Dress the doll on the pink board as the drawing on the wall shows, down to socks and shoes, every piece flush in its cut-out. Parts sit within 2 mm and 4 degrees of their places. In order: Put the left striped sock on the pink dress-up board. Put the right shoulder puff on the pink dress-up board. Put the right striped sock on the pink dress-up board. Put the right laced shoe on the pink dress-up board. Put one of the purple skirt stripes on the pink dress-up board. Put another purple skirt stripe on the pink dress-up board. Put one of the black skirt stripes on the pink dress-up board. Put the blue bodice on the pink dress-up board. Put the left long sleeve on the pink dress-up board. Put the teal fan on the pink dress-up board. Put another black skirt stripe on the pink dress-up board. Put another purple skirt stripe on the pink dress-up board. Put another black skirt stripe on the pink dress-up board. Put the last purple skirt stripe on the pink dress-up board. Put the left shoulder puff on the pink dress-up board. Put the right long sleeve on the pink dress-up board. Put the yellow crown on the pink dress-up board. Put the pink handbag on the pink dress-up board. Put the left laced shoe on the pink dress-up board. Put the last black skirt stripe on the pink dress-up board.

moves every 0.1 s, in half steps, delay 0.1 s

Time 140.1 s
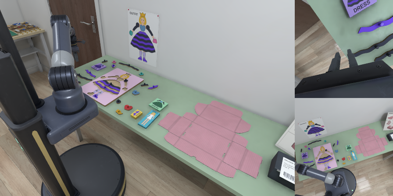C537 R363669597500600500561499421024e383575523

R520498485500512500500
R539498471500526500500
R555496463500536500500
R564498457500544500500
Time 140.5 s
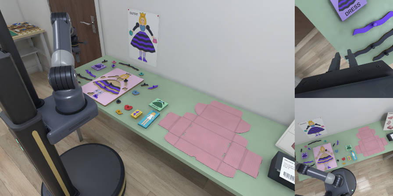C537 R370669592500600500547499412024e387569520

R576498450500552500500
R585498444500556500500
R587498441500558500500
R587498441498560499500
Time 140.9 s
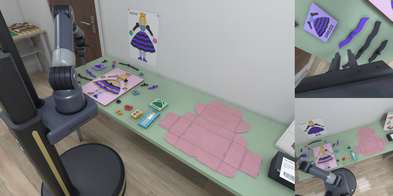C537 R387669581500600500508500400024e396558515

R590498440498560499500
R587500441500558500500
R588500439500560500500
R587498441498560499500
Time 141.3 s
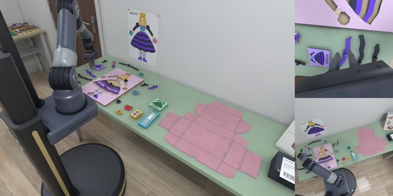C537 R407669568500600500462500407024e406550508

R587498441498560499500
R590498440500560500500
R587498441500558500500
R590498440498560499500
